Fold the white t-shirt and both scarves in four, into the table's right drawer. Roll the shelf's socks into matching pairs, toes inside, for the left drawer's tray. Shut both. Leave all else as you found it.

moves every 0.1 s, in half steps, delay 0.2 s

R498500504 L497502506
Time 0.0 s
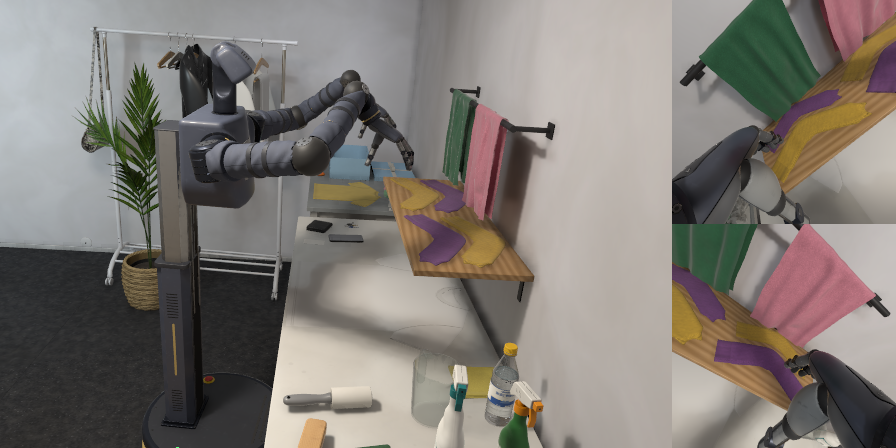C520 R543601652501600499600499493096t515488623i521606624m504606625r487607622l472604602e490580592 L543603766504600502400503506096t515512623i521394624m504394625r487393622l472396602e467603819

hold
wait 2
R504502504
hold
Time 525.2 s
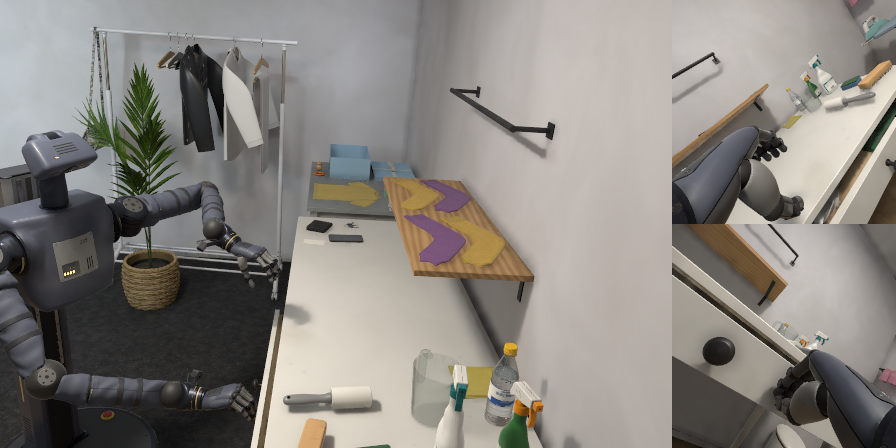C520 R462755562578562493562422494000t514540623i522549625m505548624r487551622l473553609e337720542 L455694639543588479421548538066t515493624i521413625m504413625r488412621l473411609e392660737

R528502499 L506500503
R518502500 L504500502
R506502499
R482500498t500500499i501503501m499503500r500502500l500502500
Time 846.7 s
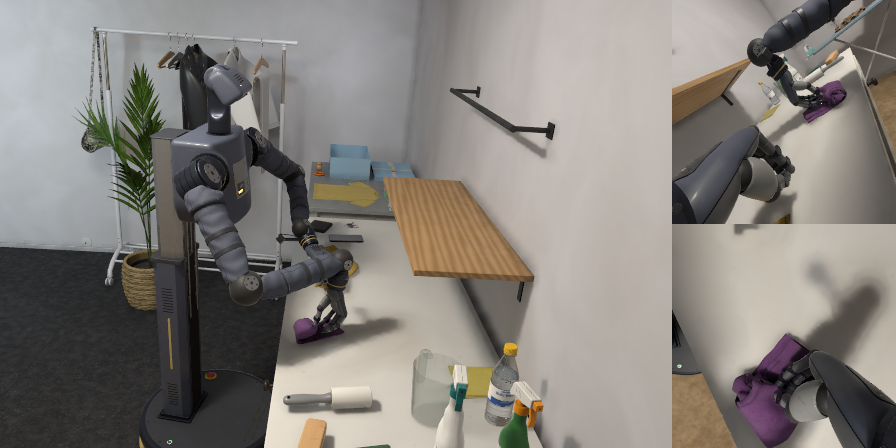C520 R499725630442573464562568538000t518544622i522560626m504559625r488556621l473558609e449676595 L500720694521592467450539577000t511458622i521452625m503449626r487449622l473447609e467659809

R505502507514500479500t499491501i500504500m500504500r500504500l500504500
R503502506514500477500t500496500i501503500m500503500r500503500l500503500
R504502504514500475500i501504500m500503500r500504500l500504500
R506504505516500475500t500499499i500504500m500503500r500504500l500504500
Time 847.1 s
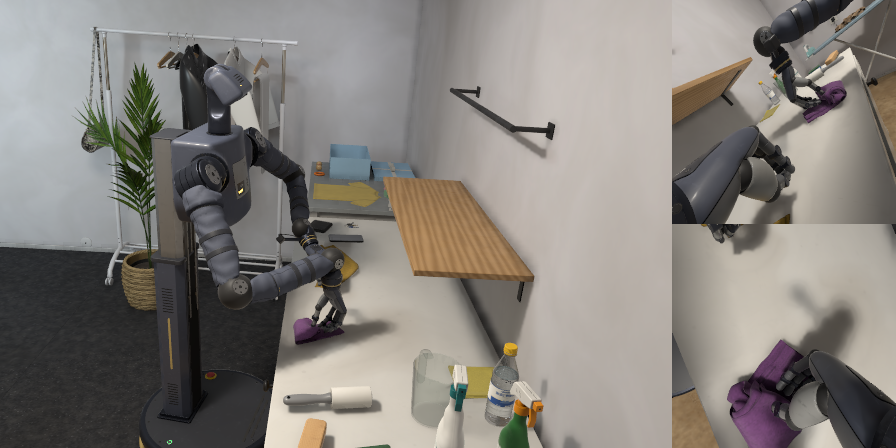C520 R500725631455585472572553545018t514529625i520562625m504562625r488562621l472564609e442676591 L500720694521592467450539577000t511458622i521452625m503449626r487449622l473447609e467659809

R505504507516500475500t500498500m500503500
R503504506516500475500t500497500i500503500m500504500r500503500l500503500
R502504504516500475500
R502502502517500473500t501498500i500502500r500503500l500503500
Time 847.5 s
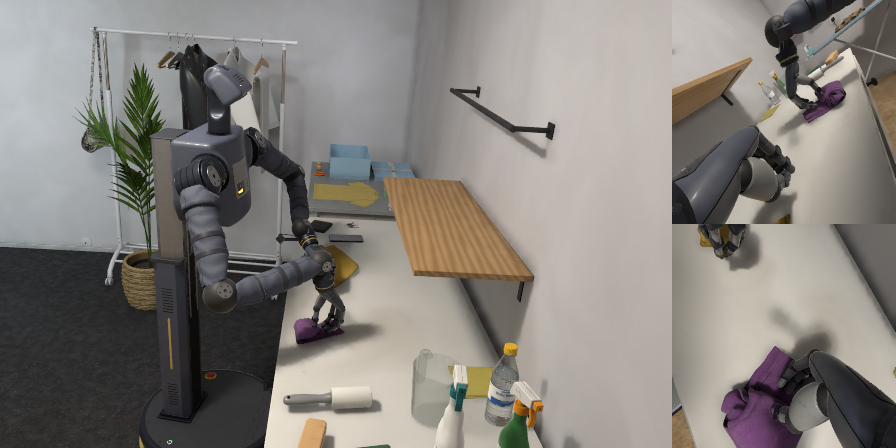C520 R502726632472594483580533550024t515527624i521566625m504566625r488567621l472568609e432677586 L500720694521592467450539577000t511458622i521452625m503449626r487449622l473447609e467659809

R502502504517500473500t501498500m500501500l500502500
R500502504517500473500t501497500i500502500m500502500l500502500
R500502504517500473500
R498502504517500473500t500497500i500502500m500502500r500502500l500502500
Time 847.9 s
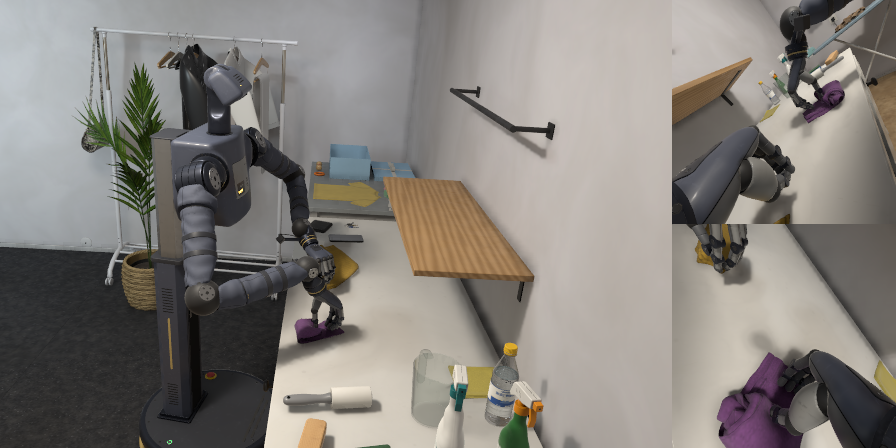C520 R503726633492599495585510552029t515525624i521568625m504568625r488570621l472571609e421676583 L500720694521592467450539577000t511458622i521452625m503449626r487449622l473447609e467659809

R496502504516500475500
R496500502514500477500t500497500i500502500m500502500r500502500l500502500
R498494504512498481500
R497486506512498485500t500497500i500502500m500502500r500502500l500502500
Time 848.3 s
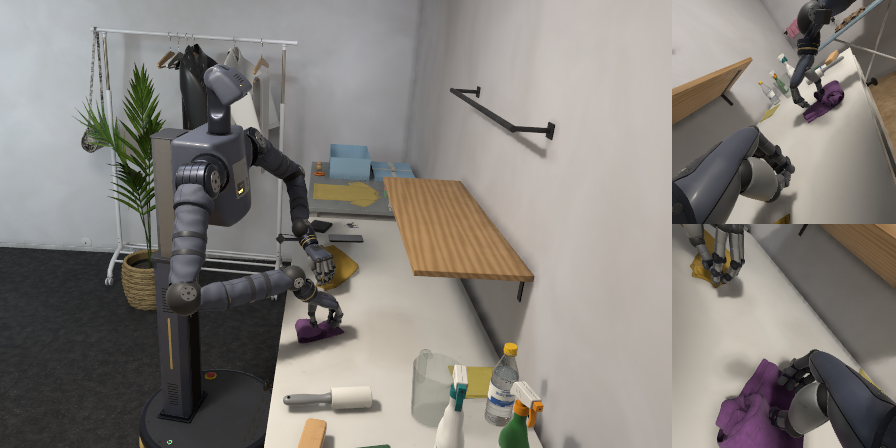C520 R503725633511599507585487552034t515522624i521570625m504571625r488571621l472573609e410675580 L500720694521592467450539577000t511458622i521452625m503449626r487449622l473447609e467659809

R497476506510498485500
R495472508510498485500i500502500m500502500r500502500l500502500
R495472508510500485500i500502500
R495474508512500485500t500499500i500503500m500502500r500502500l500503500
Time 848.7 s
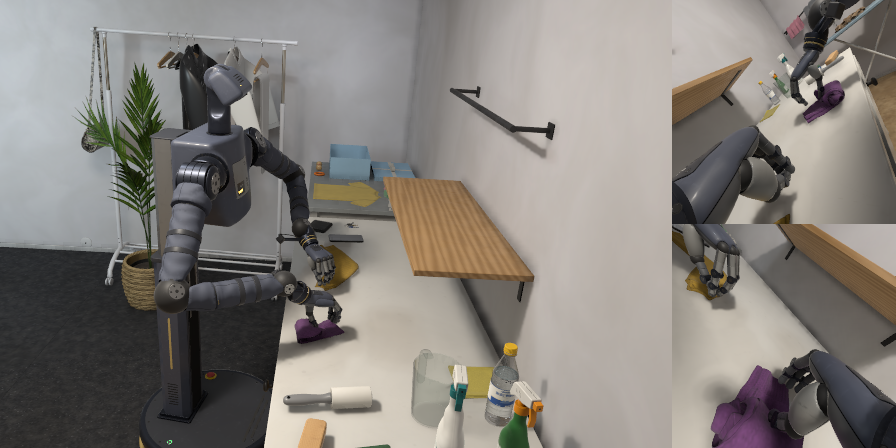C520 R504721633524596514582472551038t515519624i521572625m504573625r488573621l472575609e405673578 L500720694521592467450539577000t511458622i521452625m503449626r487449622l473447609e467659809

R493476507512498485500i500502500
R489480507510498485500t500498500i500503500m500503500r500503500l500503500
R482482504510498485500
R474482499510498485500t500497500i500502500m500503500r500503500l500502500
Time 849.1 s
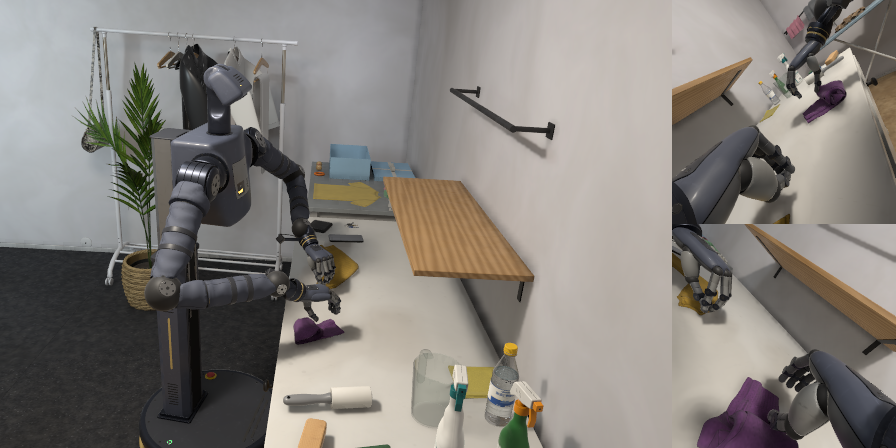C520 R503715633534591521578459548042t515518624i521575625m504575625r488575621l472578609e400670576 L500720694521592467450539577000t511458622i521452625m503449626r487449622l473447609e467659809

R467482493510498485500t500498500
R463484490512498485500t500497500i500502500m500502500r500503500l500503500
R465490491512498485500i500502500
R467496491510500485500t500498500i500503500m500502500
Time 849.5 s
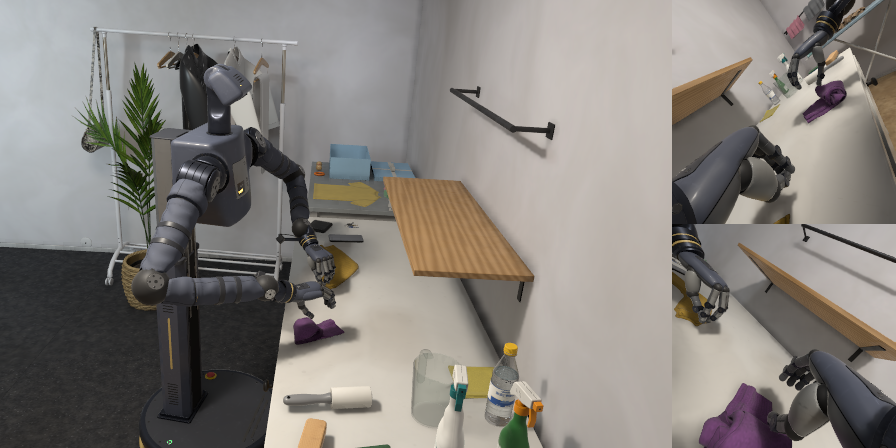C520 R498710630545585528572447545047t515516624i521577625m504578625r488578621l472580609e393660570 L500720694521592467450539577000t511458622i521452625m503449626r487449622l473447609e467659809

R467500489507500487500i500502500
R469504489507500489500t500498500m500502500r500501500l500501500
R471508487507500491500i500501500
R471512487507500489500i500501500r500502500l500502500
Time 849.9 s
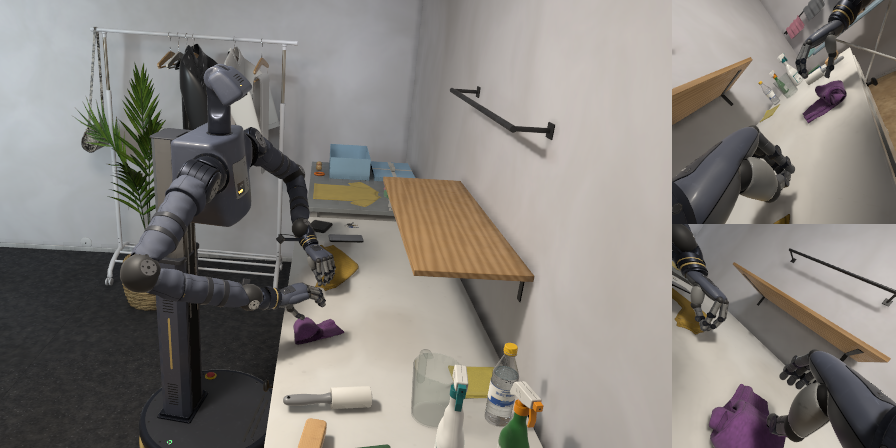C520 R491709625553578533566437541051t515514624i521580625m504580625r488580621l472582609e392649565 L500720694521592467450539577000t511458622i521452625m503449626r487449622l473447609e467659809

R473514487507502489500
R471518487507502489500t500499500i500502500m500501500r500502500l501502500
R471522485505500490500
R473524485505500490500i500501500
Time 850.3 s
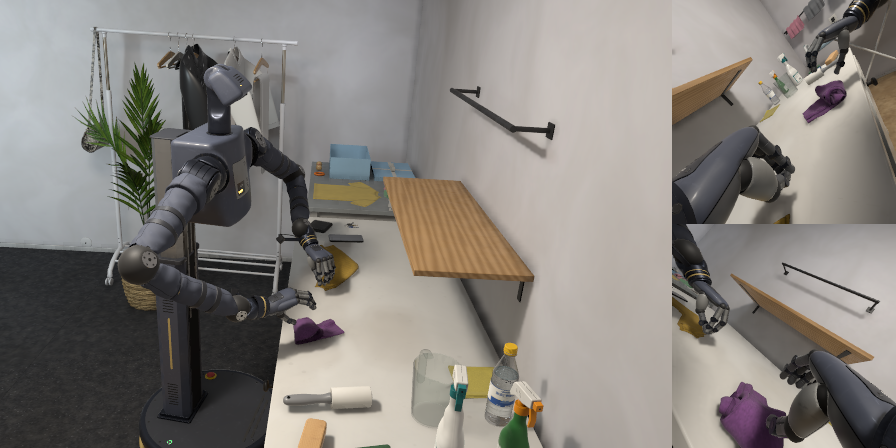C520 R485711622560571537561430537053t515513624i521581625m504581625r488582621l472584609e391645563 L500720694521592467450539577000t511458622i521452625m503449626r487449622l473447609e467659809

R484516494
R496506502
R502502504500500500500
hold
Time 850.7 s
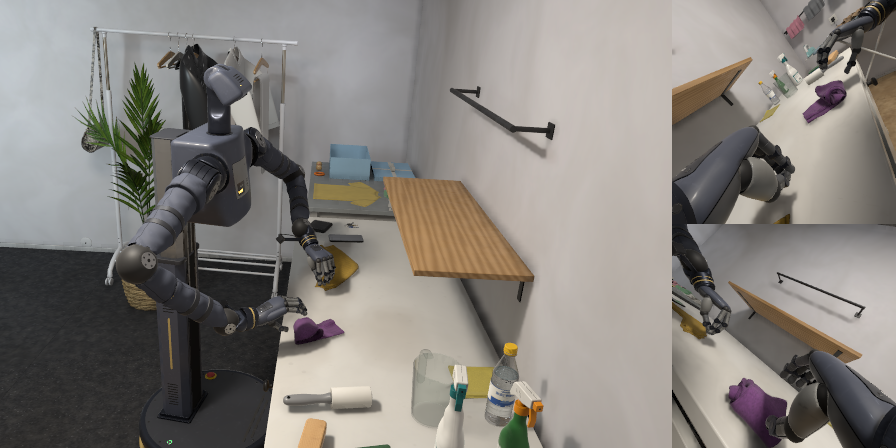C520 R480715619563567539556425535055t515512624i521582625m504582625r487583621l473585609e391645563 L500720694521592467450539577000t511458622i521452625m503449626r487449622l473447609e467659809

hold
R501514512500514500500
R500526522500526500500t500499500m500501500
R500528524500530500500
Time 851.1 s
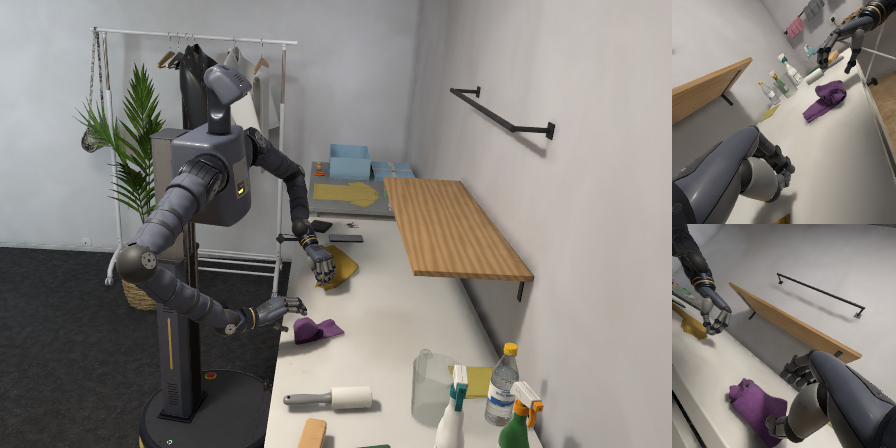C520 R480715619564566539557425535055t515512624i521582625m504582625r487583621l473585609e390647564 L500720694521592467450539577000t511458622i521452625m503449626r487449622l473447609e467659809

R502524522498530500500
R502524520498530500500
R502520516500530500500t501502500i500499500r500499500l500499500
R503516512500520500500t500501500m500499500
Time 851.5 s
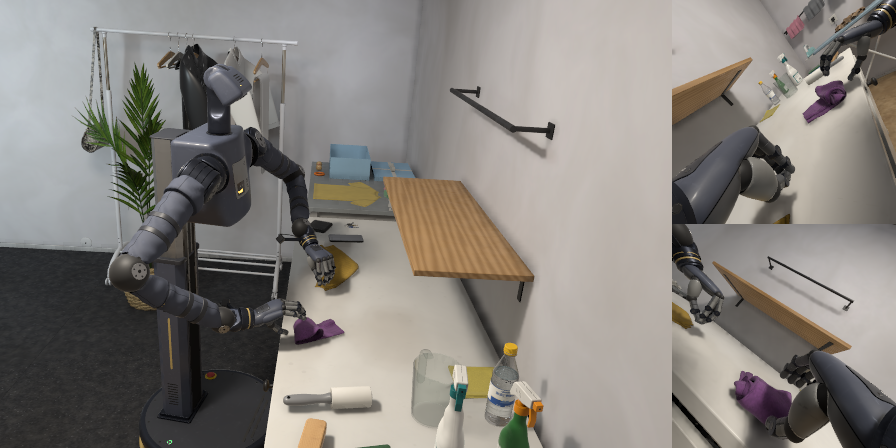C520 R481720623571566525563425522056t515511624i521582625m504582625r487583621l473585609e379659575 L500720694521592467450539577000t511458622i521452625m503449626r487449622l473447609e467659809

R505514509500510500500t500503500i500497500m500497500r500497500l500497500
R508512505t501508500i500496500
R508510505500502500500t500503500i500497500m500497500r500497500
R508508505t500507500i500496500m500498500r500497500l500497500
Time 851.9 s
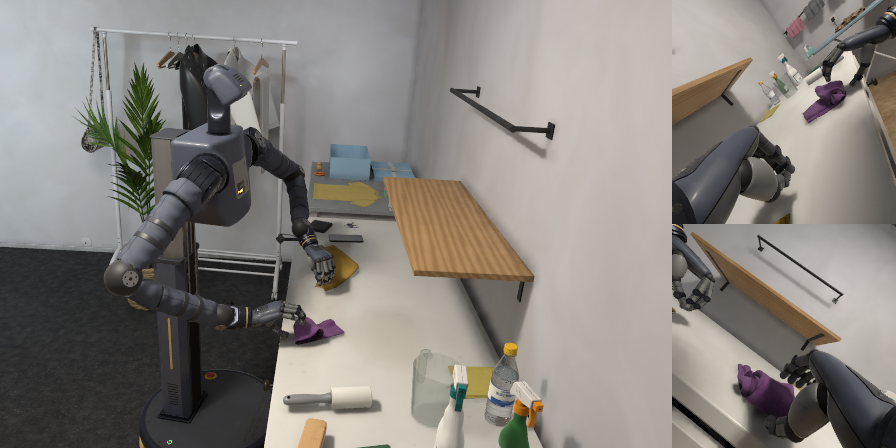C520 R482724624573566516565425514053t515513624i521580625m504581625r488581621l473583609e375665582 L500720694521592467450539577000t511458622i521452625m503449626r487449622l473447609e467659809

R506506505t501517497i500490499m501494499r500496500l500495500
R504506504t500501500i500499500m500499500
R502506504t501511498i500493499m500495499r500493500l500493500
R502506504t499494501i500501500m500498500r500497500l500498500
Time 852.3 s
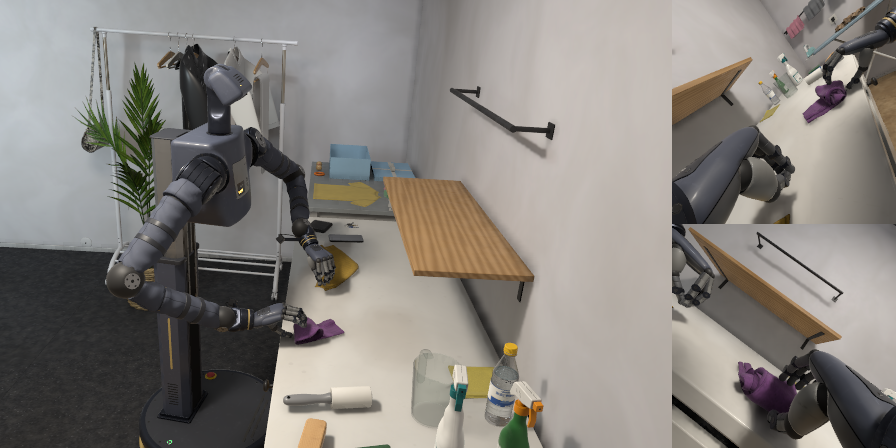C520 R483725624573566515565425513034t516526623i521573625m504576625r488577621l473579609e376667583 L500720694521592467450539577000t511458622i521452625m503449626r487449622l473447609e467659809

R502506504t500503500i500497500m500499500r500495500l500496500
R502506504t501514497i500492499m500496500r500496500l500497500
R502506504t503530490i499484496m500493498
R502506504t504536484i499480494m500489497r500497500l500496500
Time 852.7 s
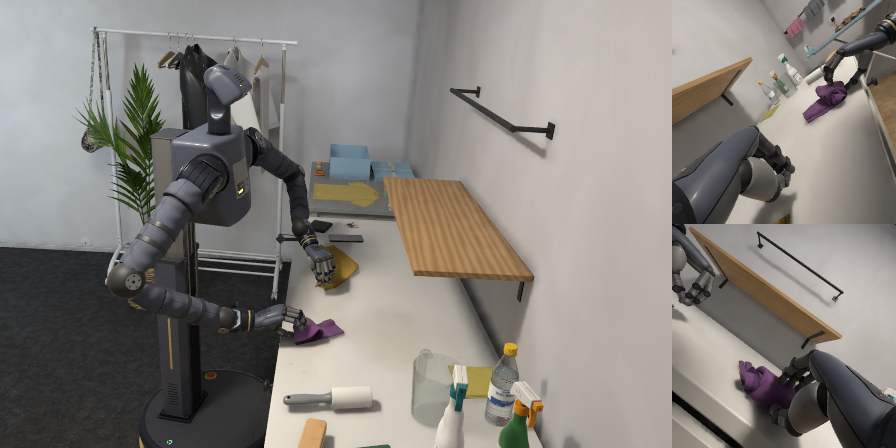C520 R483726624573566515565425513033t515526624i521571625m504574625r488572621l473574609e376667583 L500720694521592467450539577000t511458622i521452625m503449626r487449622l473447609e467659809

R502506504i499483494m500489497r500496500l500495500
Rt502516492i500486496r500495500l500495500
R504504504t502516492i500484495m501493499r500495500l500496500
R504506504i500483495r500496500l500496500
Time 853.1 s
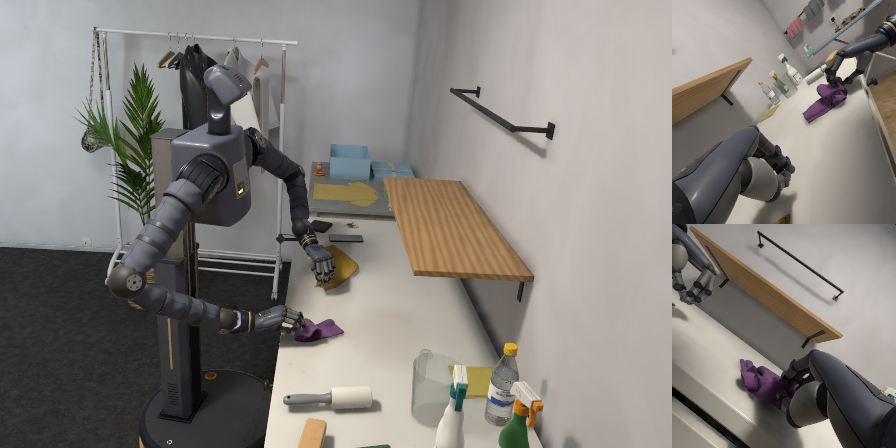C520 R483727624573566515565425513003t517547618i520563624m504565623r488567621l473569610e377668584 L500720694521592467450539577000t511458622i521452625m503449626r487449622l473447609e467659809

R504506504t502519491i499482494m501493499r500496500l500496500
R504506504t502520489i499481493m500492497
Rt502521488i499480492m500491497r500497500l500498500
R502504504t502523487i499478492m500491497r500497500l500498500
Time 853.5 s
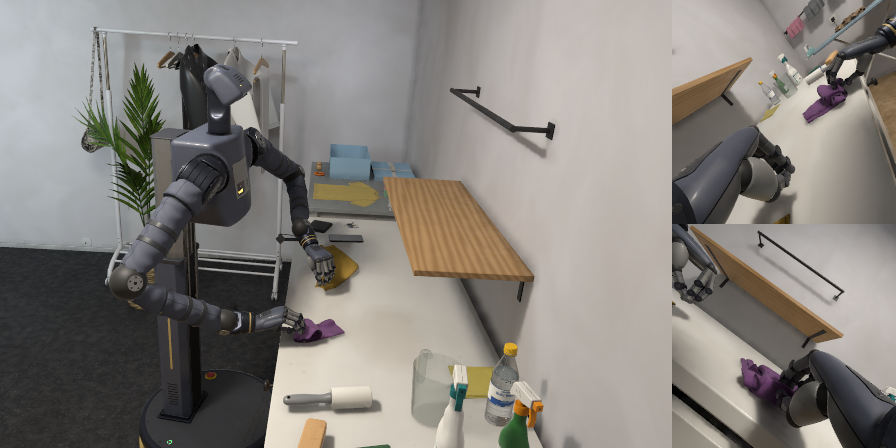C520 R484728624573566515565425513002t517547619i521563625m505564624r488563622l472564610e377669584 L500720694521592467450539577000t511458622i521452625m503449626r487449622l473447609e467659809

R504506504t502523487i498478492
R504506504m500491497
Rt502524486i497477491m500490496r500497499l500498500
R502504504t502525486
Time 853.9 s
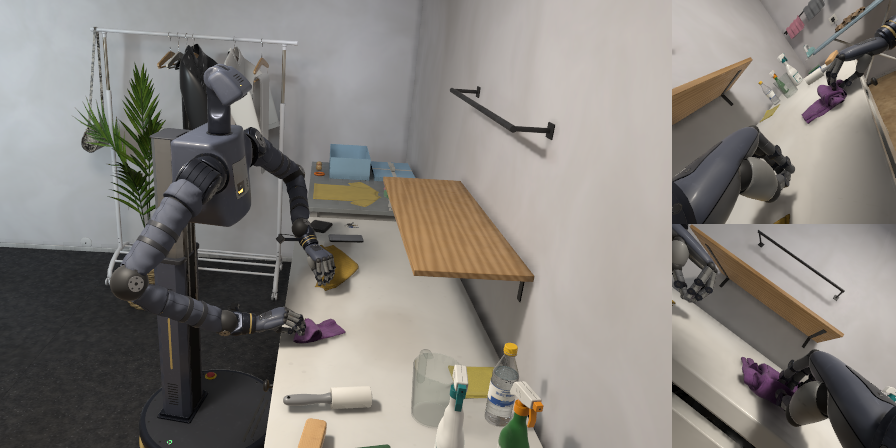C520 R484728624573566515565425513002t518547619i522563625m504563624r487561622l472561609e378669584 L500720694521592467450539577000t511458622i521452625m503449626r487449622l473447609e467659809

hold
Ri498476490m501490496r500497500
Rt503525485l500499500
hold
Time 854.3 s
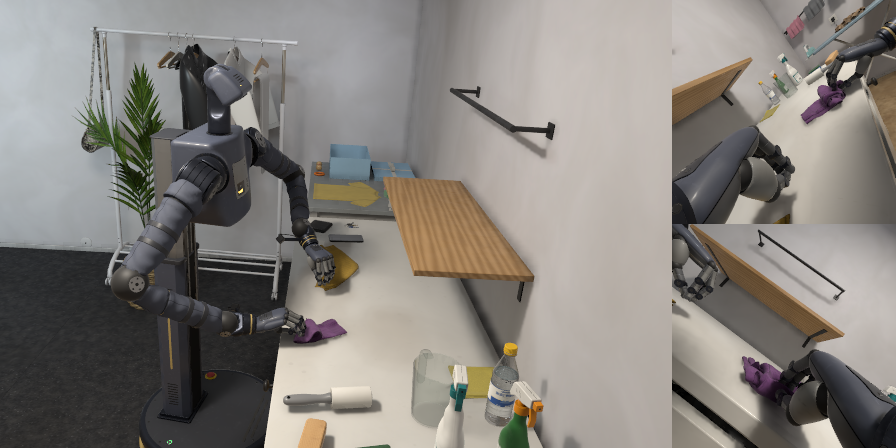C520 R484729624573566515565425513001t518547620i521563626m504563624r487559622l472560609e378669584 L500720694521592467450539577000t511458622i521452625m503449626r487449622l473447609e467659809

R502502504
hold
Rt504526485
Rm500490496
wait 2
Ri503475490
Rl500499500
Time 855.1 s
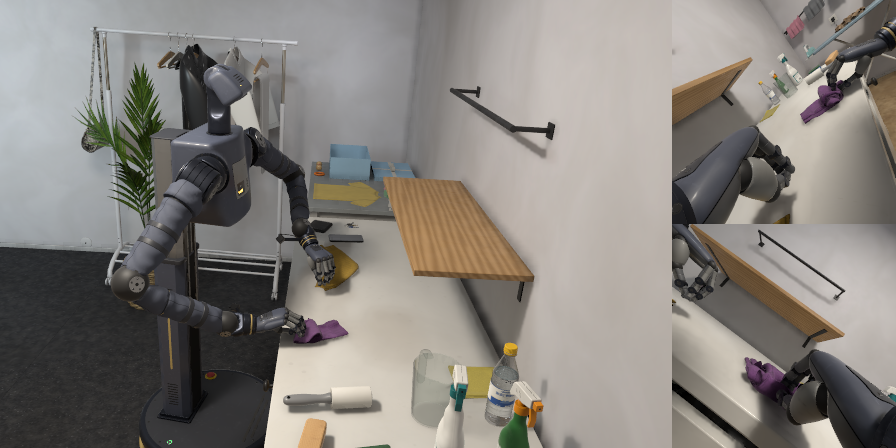C520 R484729624573566515565425513001t515547620i516563625m503562625r487558622l472558609e378669584 L500720694521592467450539577000t511458622i521452625m503449626r487449622l473447609e467659809

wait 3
R496500502497500506500
R488498499497498510500
R486496497497498510500
R486494497497498510500m501490496
R486492497497498512500
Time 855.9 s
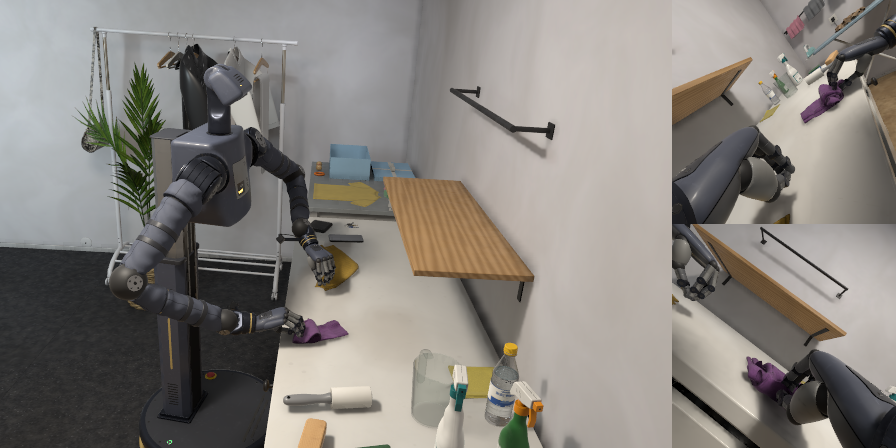C520 R483728623570569515568428515001t515547620i516563625m503562624r487558622l472558609e376667583 L500720694521592467450539577000t511458622i521452625m503449626r487449622l473447609e467659809

R488492499497498512500
R490492499497498514500r500498500
R492490501496496516500m501490496
R494488503494496520500e499462472
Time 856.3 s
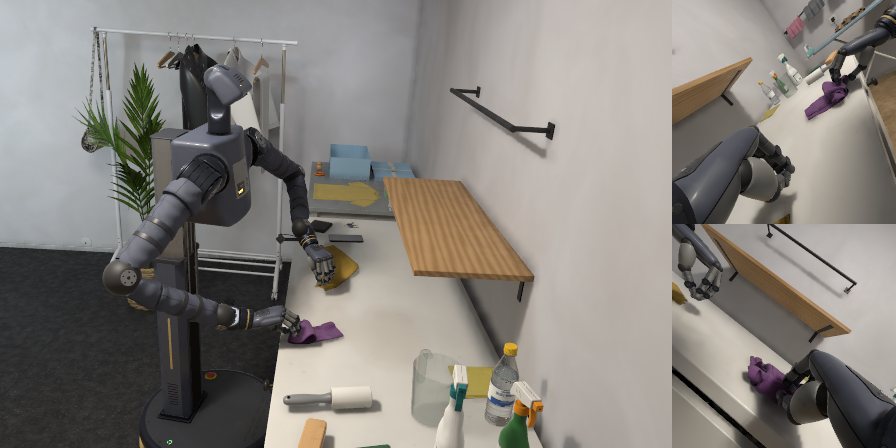C520 R479727622564575515573434518001t516547620i516563625m503562625r487558622l472558609e373663582 L500720694521592467450539577000t511458622i521452625m503449626r487449622l473447609e467659809

R499482510494494522500t505527484e476484504
R500478516496492522500e453514550
R495484508494496524500e458522562
R495486506492498523500m501490496e485512531
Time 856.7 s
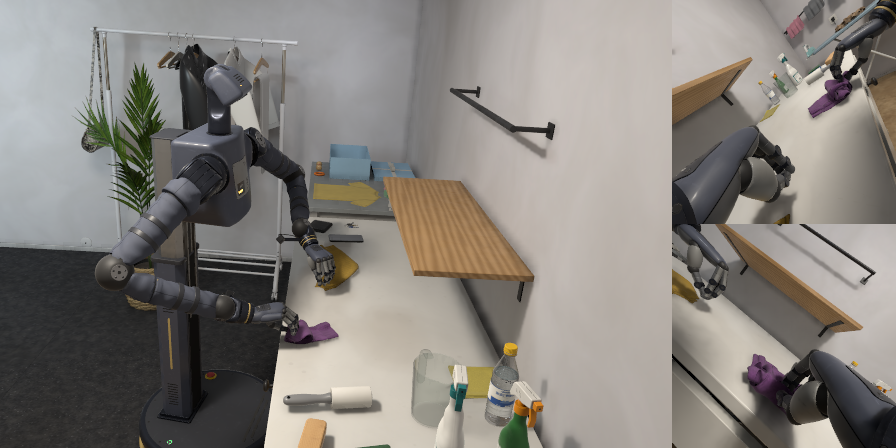C520 R477724621552584516580446524001t516547620i516563625m504561625r487557622l472558609e362666595 L500720694521592467450539577000t511458622i521452625m503449626r487449622l473447609e467659809

R500484504490494523500e504504498
R500488500489492527500e514502481
R502488502489492529500i504475490e525502468
R505486507489492529500
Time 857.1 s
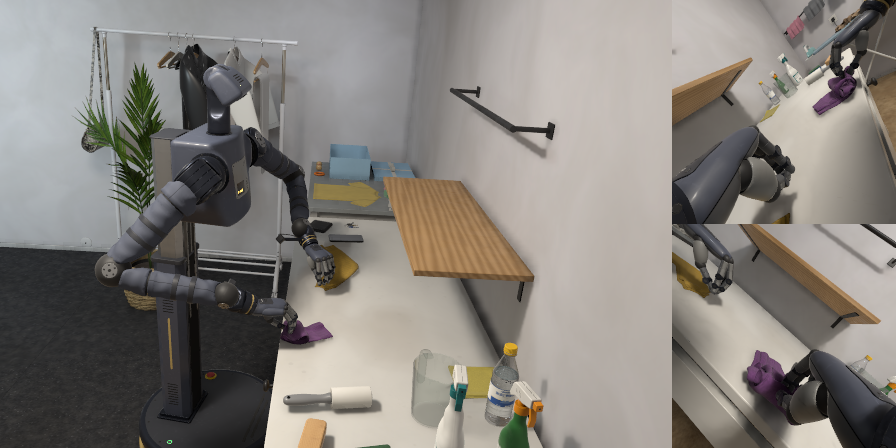C520 R475722619536593511588463529000t516546620i516563625m504561625r487556622l472558609e361674607 L500720694521592467450539577000t511458622i521452625m503449626r487449622l473447609e467659809

R511484511489492529500
R517484512489492529500t504528483
R523484512487492529500
R525486514487490531500
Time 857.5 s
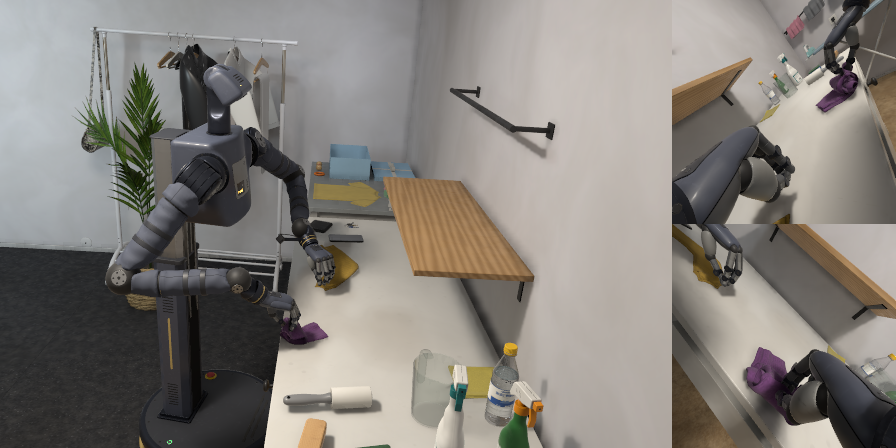C520 R476719619515599505592484536000t516546621i516563625m504561625r487556622l472558609e372679602 L500720694521592467450539577000t511458622i521452625m503449626r487449622l473447609e467659809

R525488516489490531500
R525492514489492529500
R523498514487492527500
R523502514488492525500
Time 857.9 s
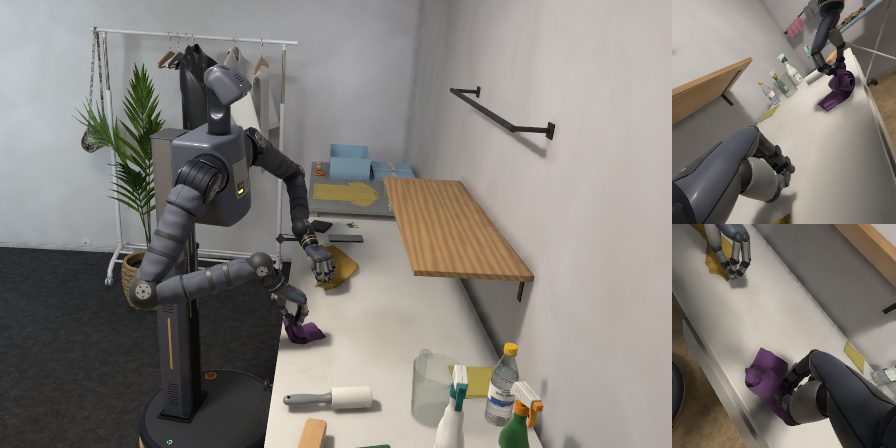C520 R480715621493600496590508542000t516546621i516562625m504561625r487556622l472558609e392683594 L500720694521592467450539577000t511458622i521452625m503449626r487449622l473447609e467659809

R525504514488492523500
R525504516488492523500
R525504516488492523500
R527506517488492521500
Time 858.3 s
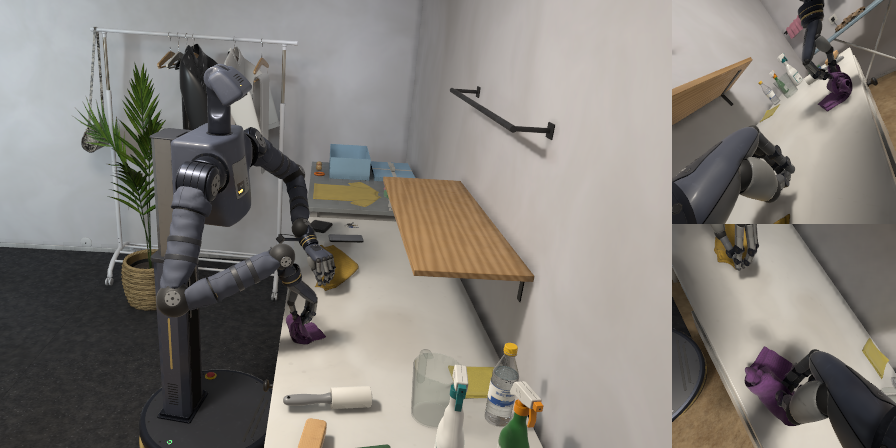C520 R484715622476596486585528545000t516546621i516562625m504560625r487556622l472558609e410685593 L500720694521592467450539577000t511458622i521452625m503449626r487449622l473447609e467659809

R527506517488490521500
R525506516488490523500
R523508516486492523500
R521508516486492521500l500499500e541484492
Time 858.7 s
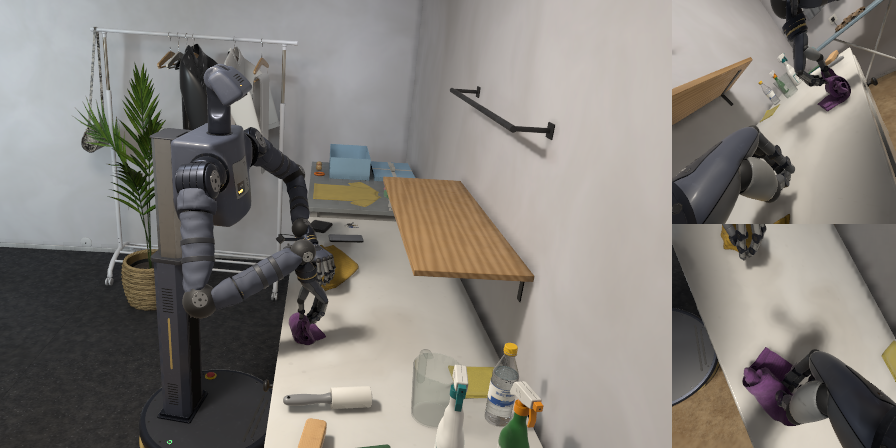C520 R489715625462589475576545547000t517546621i516562625m504560625r487556622l472558609e426685596 L500720694521592467450539577000t511458622i521452625m503449626r487449622l473447609e467659809

R521508514488494517500e532480485
R519510512491496513500e524480482
R517514514493496511500e520482484
R517516514493494511500e519484486
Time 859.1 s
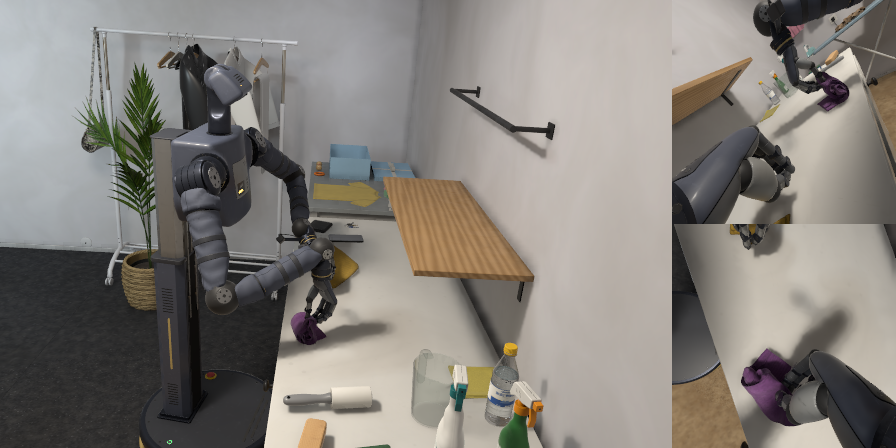C520 R493716626451580465566560546000t517546621i516562625m504560625r487556622l472557609e438683598 L500720694521592467450539577000t511458622i521452625m503449626r487449622l473447609e467659809

R517518514491494513500e519484488
R517520514491496513500e517484490
R515520512491496511500e515484489
R511518509491496509500e511486487
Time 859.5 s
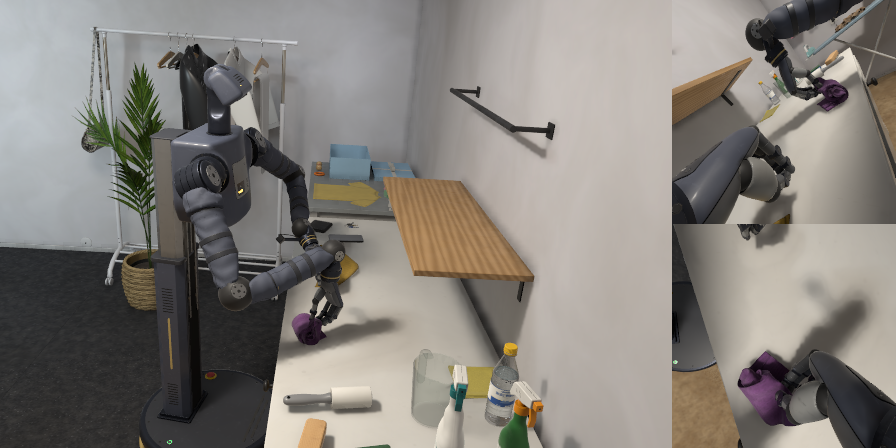C520 R496719628446573458558569544000t517546621i516562625m504560625r487556622l472557609e447680600 L500720694521592467450539577000t511458622i521452625m503449626r487449622l473447609e467659809

R509518509493496509500e508486485
R507518509495498508500e504488482
R507518507496500504500
R506518505498500504500
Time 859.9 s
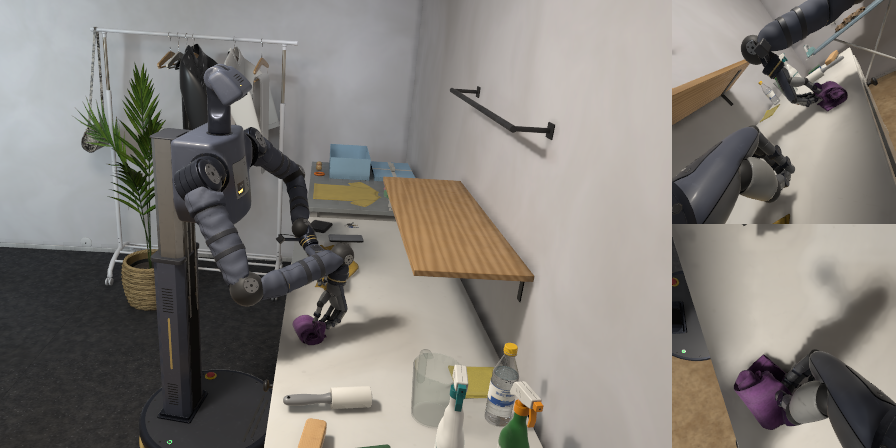C520 R498722630442566453551575542000t517546621i516562625m504560625r487556622l472557609e453678602 L500720694521592467450539577000t511458622i521452625m503449626r487449622l473447609e467659809

R504514504498500502500
R502510504498500502500
R502506504
hold
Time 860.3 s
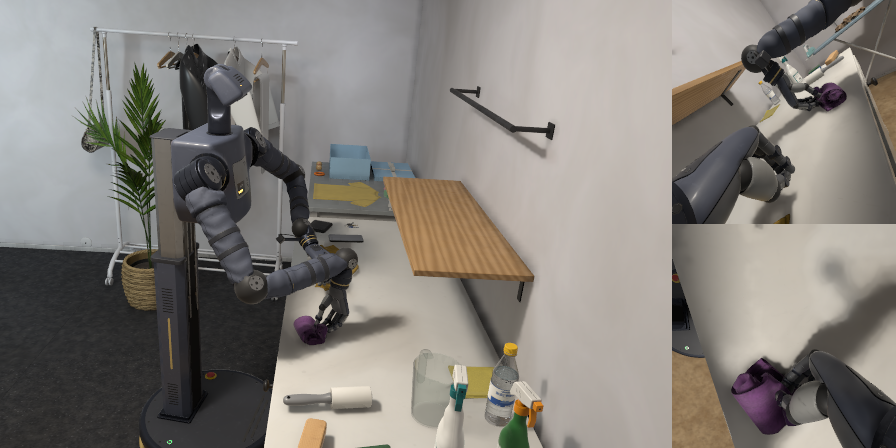C520 R499725630440564451550577540000t517546621i516562625m504560625r487556622l472557609e454678604 L500720694521592467450539577000t511458622i521452625m503449626r487449622l473447609e467659809

hold
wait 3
R498504500
hold
hold
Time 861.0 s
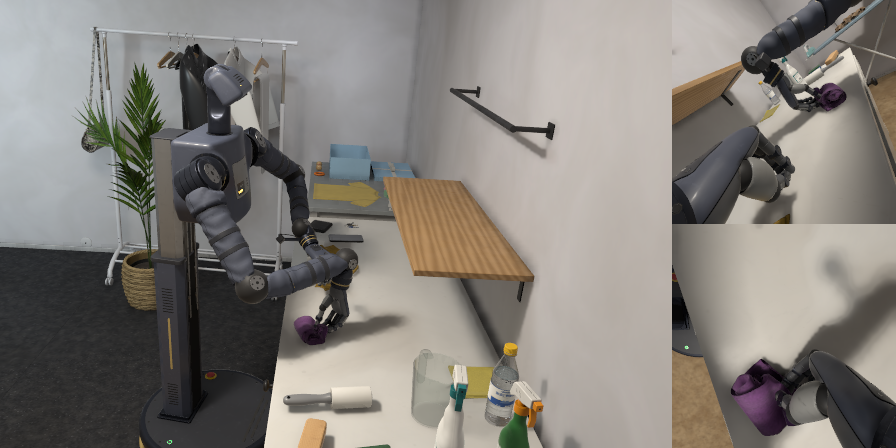C520 R499725630440563451549577540000t517546621i516562625m504560625r487556622l472557609e454678604 L500720694521592467450539577000t511458622i521452625m503449626r487449622l473447609e467659809

hold
R503502506507500493500t503527484i504476491
R505500509513500485500t503525486i504477492
R505500509516500481500t501517492i502482494m500494498r500500499l500502500
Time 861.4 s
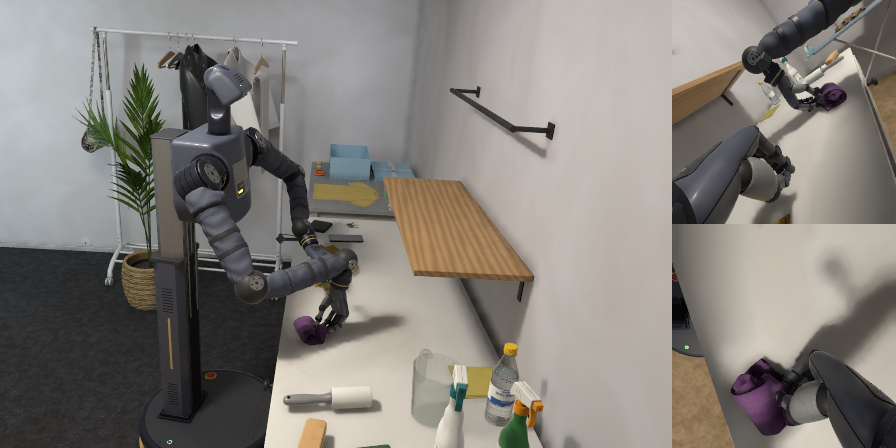C520 R499725630440564451550577540000t517546621i516562625m504560625r487556622l472557609e453678603 L500720694521592467450539577000t511458622i521452625m503449626r487449622l473447609e467659809

R505502509516500481500t496500499i498493497m500499499r500504499l500505500
R505502509516500481500t496488503i499500499m500502500r500506499l500507500
R505502509516500481500t496486503i500501499m500502500r500506500l500506500
R507502509516500479500t497484503i500504500m500504501r500506500l500506500
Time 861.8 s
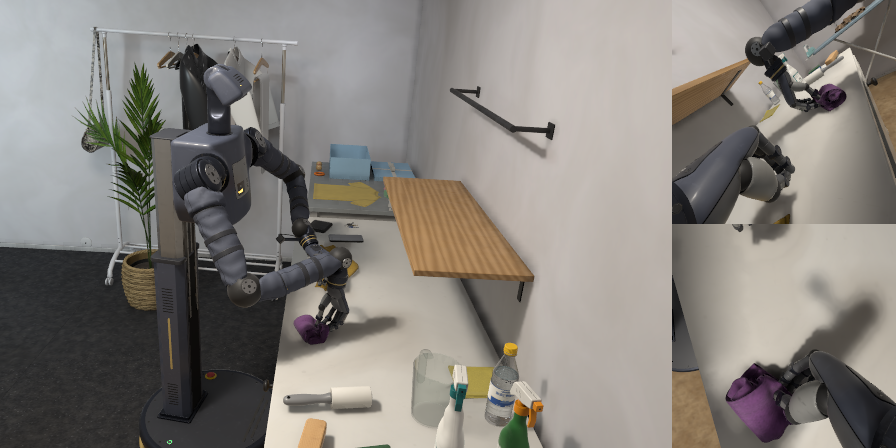C520 R501726632450577460559564549003t518543622i521561626m504561625r487558621l472560609e447680599 L500720694521592467450539577000t511458622i521452625m503449626r487449622l473447609e467659809

R507502507518500478500t498487501i500505500
R505504507520500476500t499494500m500504500r500504500l501504500
R505504507520500476500t500499500i500503501m500503500r500503500l501503500
R505502507520500478500t501500500i500503501m500504500r500503500l500504500
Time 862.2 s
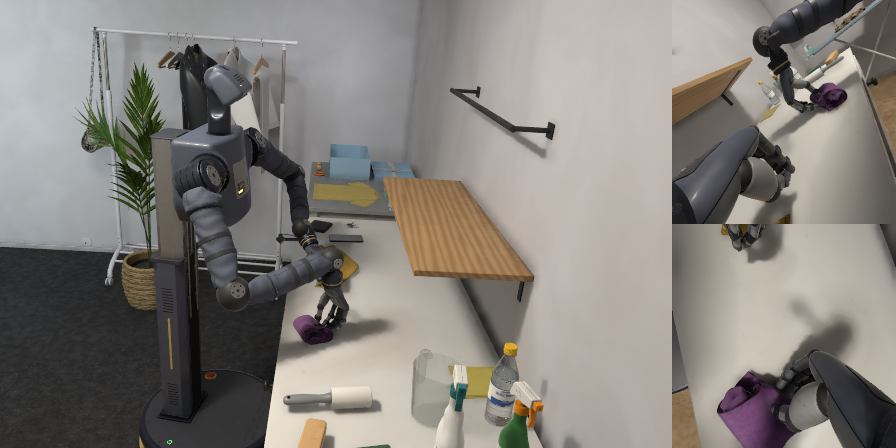C520 R503726634464588470569547556024t515526625i521565625m504564625r487565621l472567609e439681595 L500720694521592467450539577000t511458622i521452625m503449626r487449622l473447609e467659809

R505502507520500478500i500503500r500503500
R504502504520500476500 L501498506500496500500
R502502504520500476500t500499500i500502500m500502500r500502500l500502500 L503492510500492500500
R500502504520500476500i500501500m500501500 L502482516500492500500
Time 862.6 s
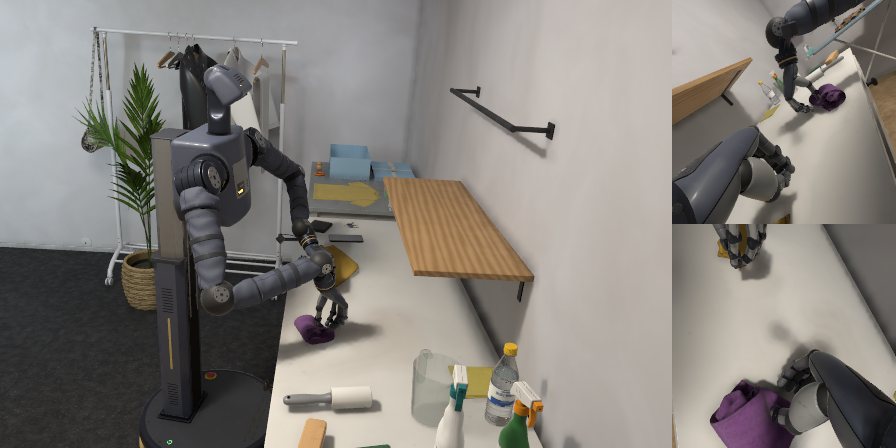C520 R505726635480597484575525561028t515525625i521568625m504568625r487569621l472571609e429682591 L500720694521592467450539577000t511458622i521452625m503449626r487449622l473447609e467659809

R500502504521500474500t500498500i500501500m500501500 L504476522498492500500
R500502504521500474500i500501500m500501500 L505474529498492500500
R498502504520500476500 L505476533500490500500
R498500502518500480500 L506480537498486500500
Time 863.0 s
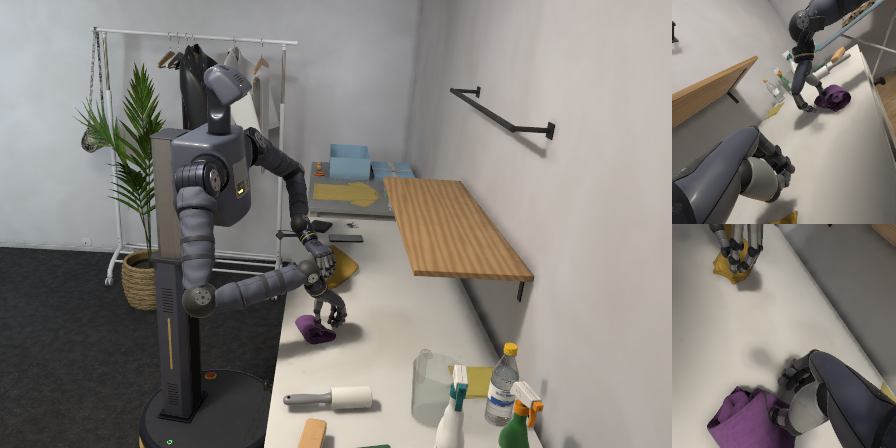C520 R506726636500600499578501563031t515524625i521569625m504570625r487570621l472572609e417682588 L501715698523592468446539574000t511458622i521452625m503449626r487449622l473447609e466655813

R498496502514500483500t500500499 L506484541498482498500
R496490504511500487500 L505488549498480498500
R496484504509498489500t500501499 L506488559496478498500
R496478504509498491500m500499500 L507490569496476498500
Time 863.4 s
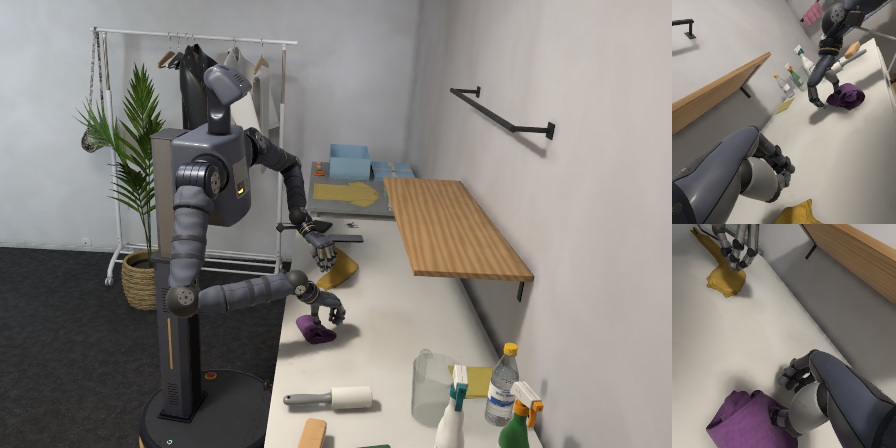C520 R506724636515598511576482562032t515523624i521570625m504570625r487570621l472572609e410680586 L502710705527592471439540568000t511458622i521452625m503449626r487449622l473447609e461651818

R496474504509500491500t500501501 L509492575496476498500
R495472506509500491500 L508494579496478498500e487476513
R495474506509498491500 L507496577498478496500e491476511
R497484506 L505498551
